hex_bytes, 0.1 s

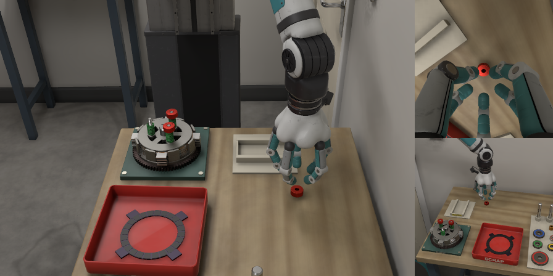R 150 647 755, 0 100 0, -1 0 -100, 35, tips 0 -25 147, 25 -8 146, 15 20 146, -15 21 147, -25 -8 147. Base. Camera 1562, -3 59 80, 100 5 0

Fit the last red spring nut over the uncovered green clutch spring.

7FA7FB85B8047FB76CC69800800800800800800800800800800800800800800800800800800
